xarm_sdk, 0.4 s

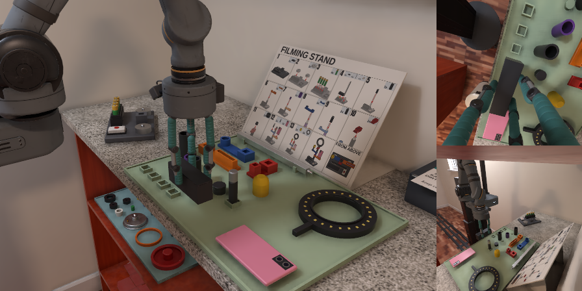R 366 -188 983, 1 0 -100, 51 86 0, 50. Camera -2 -810 1386, 52 74 -43, 82 -57 -1
arm.set_servo_cartesian([366.0, -188.2, 983.1, 179.8, 0.3, 149.5])
arm.set_gripper_position(335)

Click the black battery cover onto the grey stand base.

arm.set_servo_cartesian([379.7, -79.7, 1012.4, 179.8, 0.0, 145.6])
arm.set_gripper_position(285)
